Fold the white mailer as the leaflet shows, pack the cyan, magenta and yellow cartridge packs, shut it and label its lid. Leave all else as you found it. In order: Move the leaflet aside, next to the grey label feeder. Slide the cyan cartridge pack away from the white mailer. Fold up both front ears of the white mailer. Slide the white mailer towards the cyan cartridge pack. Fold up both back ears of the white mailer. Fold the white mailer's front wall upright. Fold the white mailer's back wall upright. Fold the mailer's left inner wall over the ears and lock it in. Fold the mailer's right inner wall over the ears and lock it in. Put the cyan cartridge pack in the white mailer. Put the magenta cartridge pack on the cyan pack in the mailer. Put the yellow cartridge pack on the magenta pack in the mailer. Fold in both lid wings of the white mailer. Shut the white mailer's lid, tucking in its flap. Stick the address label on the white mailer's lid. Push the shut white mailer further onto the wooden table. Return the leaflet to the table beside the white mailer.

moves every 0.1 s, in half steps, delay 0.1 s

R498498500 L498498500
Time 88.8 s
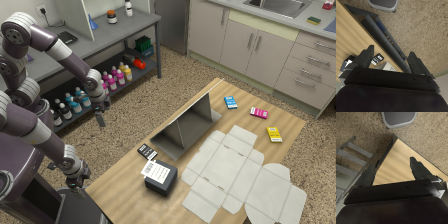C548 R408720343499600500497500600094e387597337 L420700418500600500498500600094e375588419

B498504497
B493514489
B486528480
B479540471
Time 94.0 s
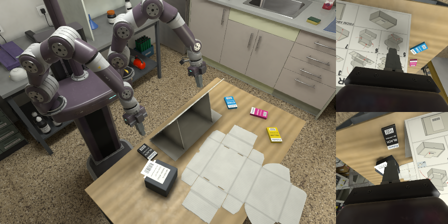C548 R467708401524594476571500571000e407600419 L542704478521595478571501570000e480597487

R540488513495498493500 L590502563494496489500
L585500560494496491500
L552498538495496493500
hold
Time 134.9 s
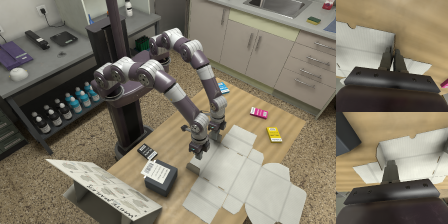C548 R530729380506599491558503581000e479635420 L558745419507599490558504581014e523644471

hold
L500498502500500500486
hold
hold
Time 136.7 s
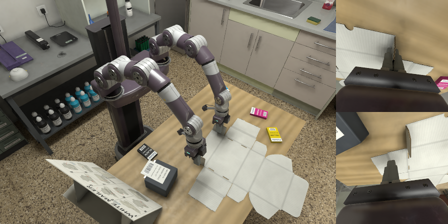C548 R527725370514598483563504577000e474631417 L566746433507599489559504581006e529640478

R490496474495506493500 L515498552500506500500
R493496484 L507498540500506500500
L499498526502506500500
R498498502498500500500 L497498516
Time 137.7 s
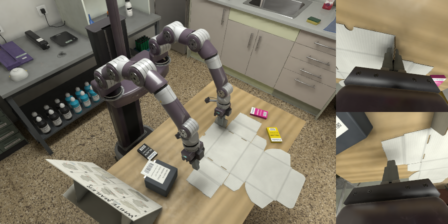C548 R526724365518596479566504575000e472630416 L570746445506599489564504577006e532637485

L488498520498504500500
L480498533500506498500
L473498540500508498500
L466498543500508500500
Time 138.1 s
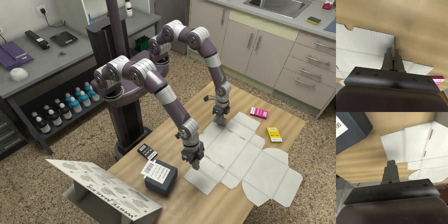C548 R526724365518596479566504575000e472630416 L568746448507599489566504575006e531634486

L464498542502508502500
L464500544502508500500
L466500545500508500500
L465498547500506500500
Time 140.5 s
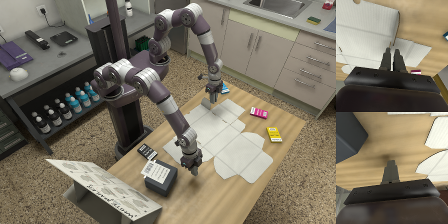C548 R525739365518596479566504575000e475639413 L563730471509599487573502568012e524617503

L570498425496494489500
L570496425496494489500
L570496425496492489500
L568500429496492489492
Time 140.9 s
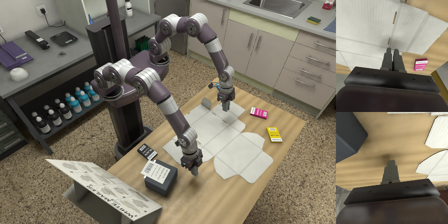C548 R526739365518596479566504575000e475639413 L579730455516598486570499572008e530625495

L555512441496494491500
L542524457497496493500
L525540474497498495500
L508548489
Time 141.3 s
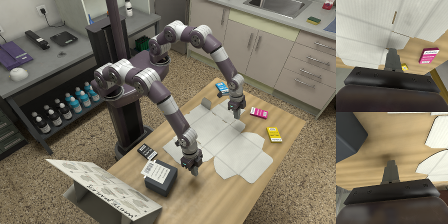C548 R526739365518596479566504575000e475639413 L591733442522596485566497575000e535635488

L500534498
hold
hold
hold
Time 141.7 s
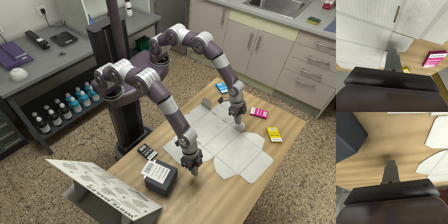C548 R526739365518596479566504575000e475639413 L592740441523596484566497575000e537641486

B500501500
B498508496
B496522489
B493537481
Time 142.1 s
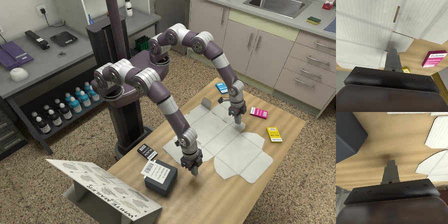C548 R525739365518596479566504575000e475639414 L592740440523596484566496575000e537641487

B491549476
B489555473
B489557472
B490553474
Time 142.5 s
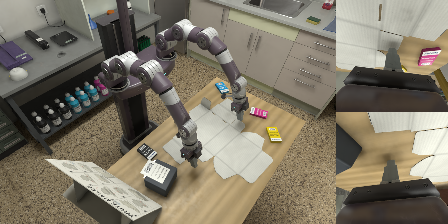C548 R526739378517596478571504570000e479639429 L598740448522596482571497570000e546641497

B492544478
B494531485
B497515492
hold
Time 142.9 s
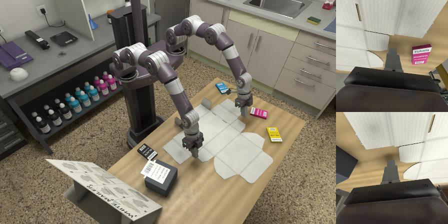C548 R528739389515596477575504566000e484639443 L604740455520596481575497566000e555641506

hold
hold
hold
hold
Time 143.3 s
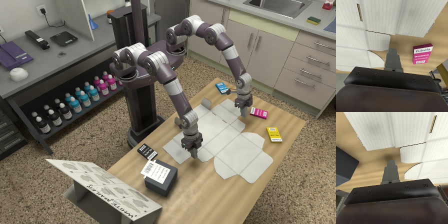C548 R527739388515596477576504565000e484639443 L603740453521596481576496565000e555641507

hold
hold
hold
R509498506
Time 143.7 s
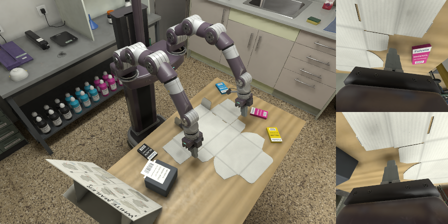C548 R527739389515596477576504565000e484639443 L604740454520596481576497565000e555641507

R519496509500498498500
R515496509
hold
hold
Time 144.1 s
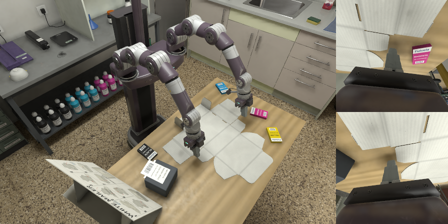C548 R530739390516596477575503566000e485640444 L604740454521596481576497565000e555641507

hold
R498512502 L501514504500498500500
R500528502 L503528507
R502536502 L501534504500498500500
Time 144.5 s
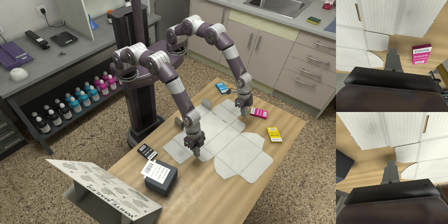C548 R530740390516596477575503566000e485640444 L604741454521596481575497566000e556642507

R502532502 L500532502
R499524504 L498526500
R499516504 L496518499
R501512504 L496510499
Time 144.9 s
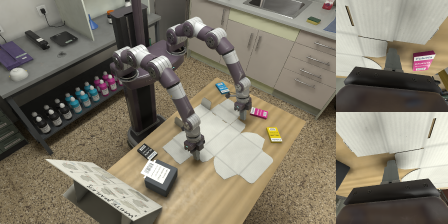C548 R531747390516596477575503566000e487645443 L604748455520596482575497566000e557647505

R501508504 L496506499
R505502507 L492502497
R508500510 L489500494
R506500509 L491500494
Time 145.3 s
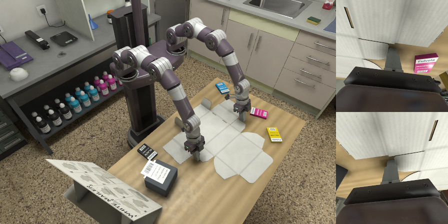C548 R531749391516596477575503566000e487647443 L603750454521596481575497566000e557648505

hold
R507500507
hold
R505498507
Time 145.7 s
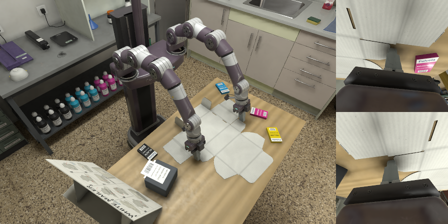C548 R531749391515596476575504566000e488647443 L603750454522596482575496566000e556648504

R505494507 L492494497
R503488505 L492488497
R505474507 L491474494
R506464509 L489464494
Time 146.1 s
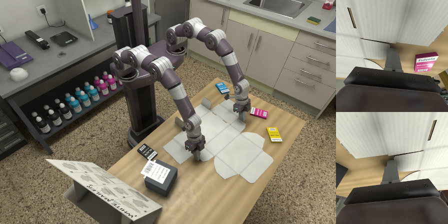C548 R531748391515596477575504566000e488646443 L603749454521596482575496566000e556648505

R512458514 L485458491
R514458515 L483460491
R510472512 L487472492
R503490505 L494490497
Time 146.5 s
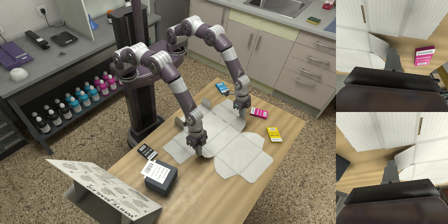C548 R533739393515596477575504566000e487641445 L601741452521596482575496566000e554642505

R492514497 L505512505
R484534489 L514532515
R482542489 L514540515
R487538492 L510538510
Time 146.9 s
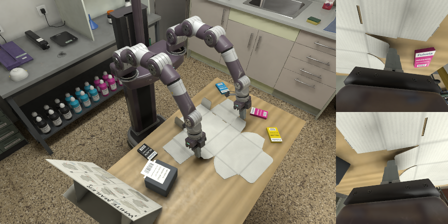C548 R531744391516596477575503566000e487642444 L603745454521596482575497566000e555644505

R494522497 L505522507
hold
hold
hold
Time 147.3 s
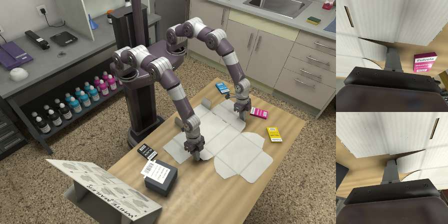C548 R531748390516596477575503566000e487646442 L604749454521596481575497566000e557647505

R498498502
hold
R499498504 L494498499
R504500509 L489500494
R506494509 L487494494
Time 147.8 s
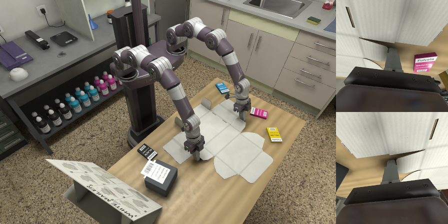C548 R531748391516596477575503566000e487646442 L603749454521596481575497566000e557647505

R506482509 L489480494
R510466512 L485466491
R517456519 L480456486500500500500
R528452527 L469454478
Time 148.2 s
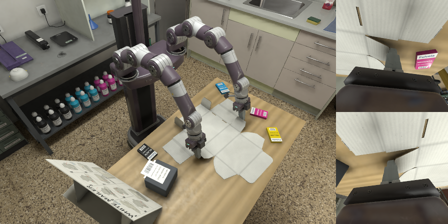C548 R532743392516596477575504566000e487644444 L601745452521596482575496566000e555645505

R538456535 L459456468
R547466543 L452466461
R552480548 L447480456
R551492546 L447492454
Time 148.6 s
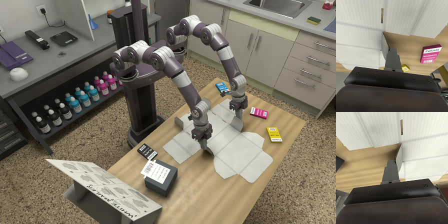C548 R541735400516596477575504566000e490638449 L593737445521596482575496566000e549639503

R547506543 L451504459
R542518540 L456518464
R536530537 L461532467
R529540530 L468540474
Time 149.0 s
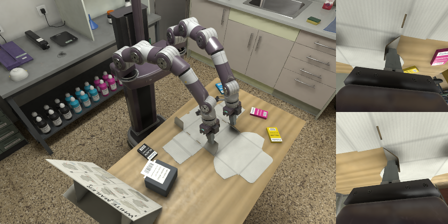C548 R550738408515596477575504566000e496641454 L583739436521596482575496566000e544642498

R521544520 L477542482
R512532512 L485532491
R503514507 L492516499
hold
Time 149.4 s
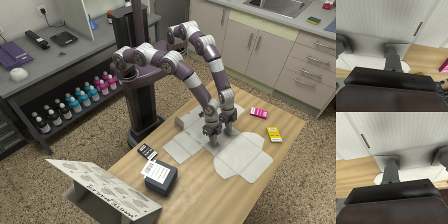C548 R555746411515596477575504566000e500648456 L579747433521596482575496566000e542649494

hold
hold
hold
R494462497 L505462505
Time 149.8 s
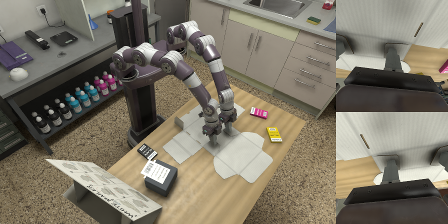C548 R555746412516596477575503566000e500648456 L579747433521596482575496566000e542649494

R491426494 L508428510
R489414496500496500500 L503414517500502500500
R490426500500490502510 L492426523502508500500
R494452509499472506508 L470452533506528501500
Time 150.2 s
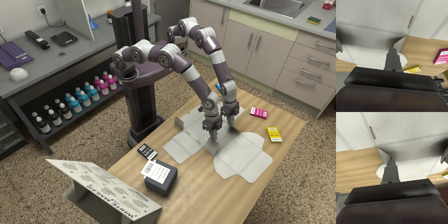C548 R553732411516596477574503567000e497639457 L580734435521596481576496565000e541640497

R498478520498452510500 L447480547510548502500
R501494527500442512505 L431494555512558502500
R501500529499440514510 L424498559514560502500
R501500529498438514500 L422502561514562502500
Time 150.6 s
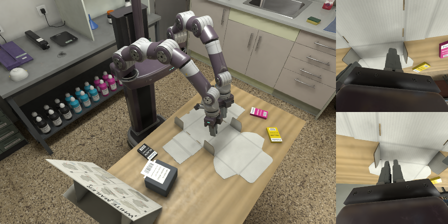C548 R553728415516597483546508588016e495635458 L569729445514597482593494536000e537629503

R499500530498438512506 L424502561514562502500
R499500530500440512500 L424502561514562502500
R499500528500440512505 L424502561513562504500
R499500528498438512500 L424502561513562504500
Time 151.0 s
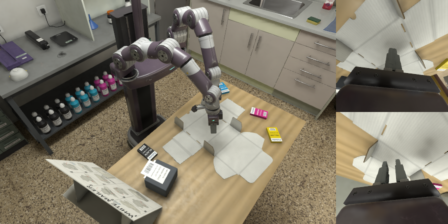C548 R553728421513598489502511599027e496635459 L553730457505599487599493491000e532621508

R499502528498438512505 L424500561514562502500
R497502528500440512500 L424500561514560502500
R497504526500440512504 L426502562514560502500
R498512522498446512500 L435508555514558502500
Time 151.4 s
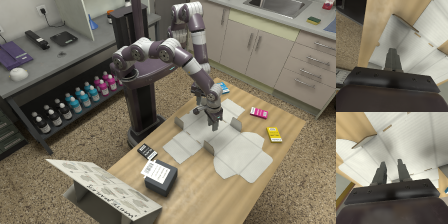C548 R553729426509599494457509590036e497635461 L538730470500600495586498449000e525616512

R499522518498454510500 L445518547511552504500
R499536514499474506500 L462534530508534503500
R501548508 L479548516
R499558504 L491558506
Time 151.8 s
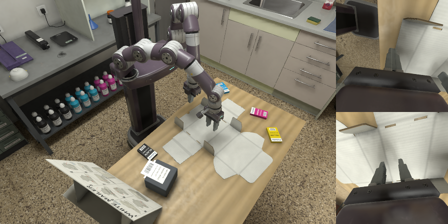C548 R553735430504600495434507575036e500639462 L528735478498600502566503425000e520616512

R498558502500500498500 L497558504
R498536502 L500536502
L500512502
hold
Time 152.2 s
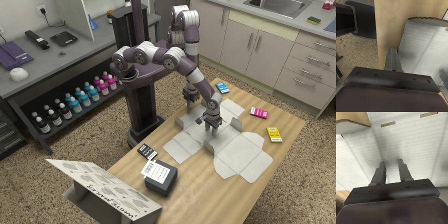C548 R553745430505600495434507575036e502646461 L528745479497600503566504425000e521624507

R498498502
hold
R494510499 L504512501
R490520500 L508524501
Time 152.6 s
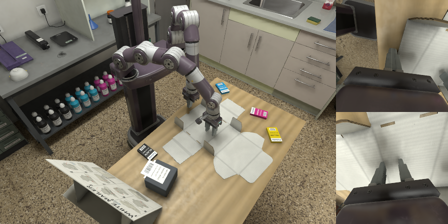C548 R553745430505600495434507575036e502646461 L528745479498600502566503425000e522624507

R492522501 L506524501
R496518501 L502518498
R498518502 L500512498
R498524502 L500508498
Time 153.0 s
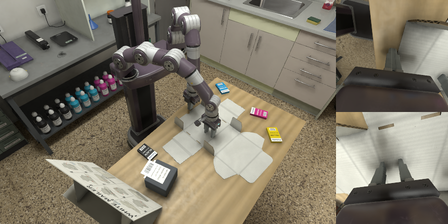C548 R552749430505600495434507575036e502648460 L529751479497600503566504425000e523628504

R498526502 L508504491
L513504486
L513504486
hold
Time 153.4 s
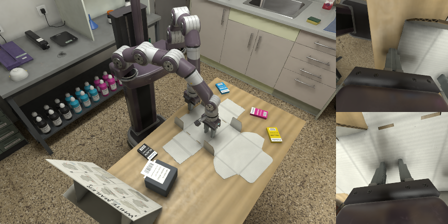C548 R552749430505600495434507575036e503649460 L529751478498600503566504425000e524629503

hold
L508504491
L510504492
L510504492
hold
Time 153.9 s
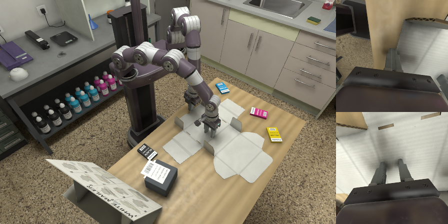C548 R552749430505600495434507575036e503649460 L530751478497600503566504425000e524629503

hold
L508496491
L510486492
L510472490
L510462488
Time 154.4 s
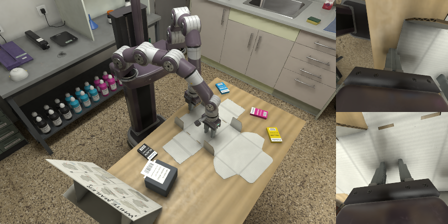C548 R552749429505600495434507575036e503649460 L530750478497600504566505425000e524628503

R495526503 L511456486
L513456484
L513460482
L510468488
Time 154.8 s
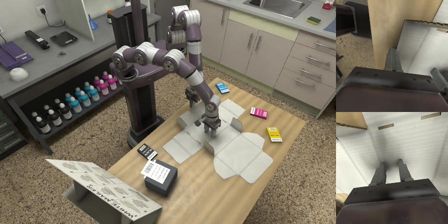C548 R552749429505600495434507575035e503649460 L532742476497600503566504425000e524623507

L495478507
L480488521498500498500
L483502517493500493500
L497516504488500488540
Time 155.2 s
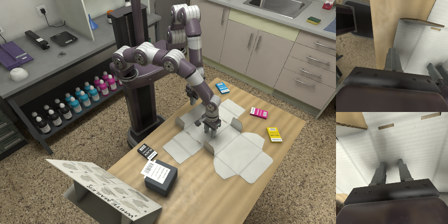C548 R552749429505600495434507575036e503649460 L531737477498600502566503425000e522619510

L517522483491500492540
L531524465496500497540
L533526461500500500540
L526528468500500500538
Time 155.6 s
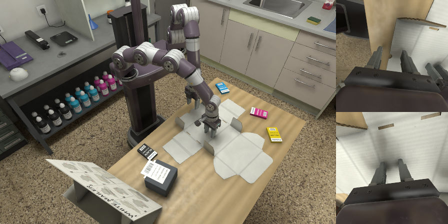C548 R552749429505600495434507575036e503649460 L533741474503600496566495425052e523622508

L518530481
L510530490
L505520495
hold
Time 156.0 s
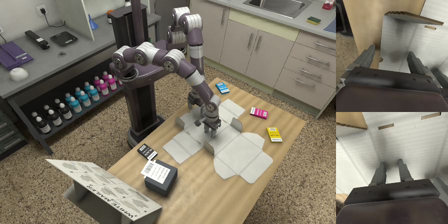C548 R552749429505600495434507575036e503649460 L537748469503600497566495425090e526628503

hold
L500500500
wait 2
L500500498
hold
L500500498
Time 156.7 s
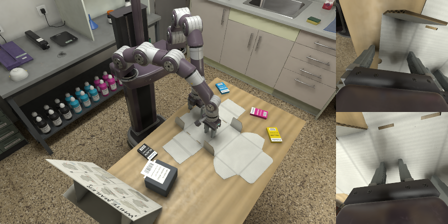C548 R552749429505600495434507575036e503649460 L537749469504600496566495425090e526629503

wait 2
L510504490
L517504483
L515490484
L510472490500502500494
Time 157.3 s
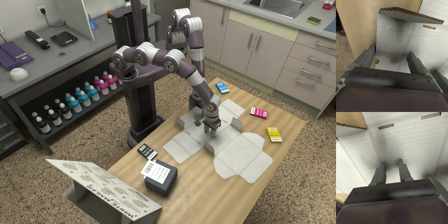C548 R552749429505600495434507575036e503649460 L539749467503600496566495425090e527630502

L513456486
L515450482498500500475
L516450479
L519456473496500497478
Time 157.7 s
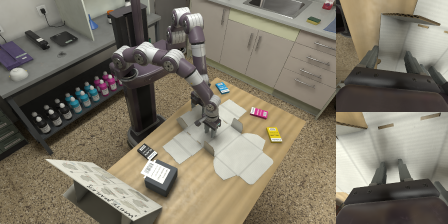C548 R552749429505600494434508575034e503649460 L540742466502600498565497424068e527626504

L516466477
L518478477498498500483
L516486479500498502500
L516496480503500505490
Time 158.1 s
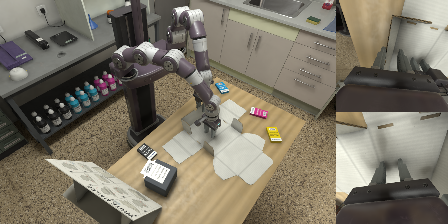C548 R552749429505600495434508575035e503649460 L544734462503600497565496424030e527623506

L508512487503500505500
L503526496504500503489
L497524504
L492512509500500500490
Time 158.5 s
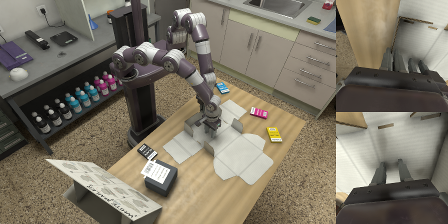C548 R552749429505600495434508575035e503649460 L546737460500600500565500424010e530626503

L493506507
L493506507
hold
hold
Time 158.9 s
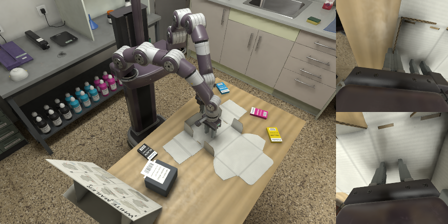C548 R552749429505600495434507575035e503649460 L545737460501600499564499424003e529626503

hold
R493506503500500500491 L497508504
R497486495498500500482 L498512500504498503500
R512478457491500492500 L500514498
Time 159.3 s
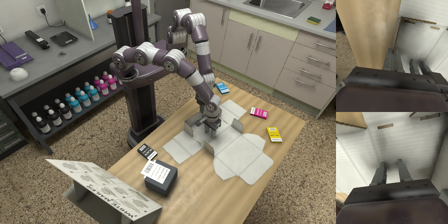C548 R552748429504600495434506575019e502649460 L545737460501600499564499424003e529626503

R529476418482502485492 L501516496502500500500
R535482399481502482500
R535482395479502482492 L498518498500500500500
R535484395479502482500
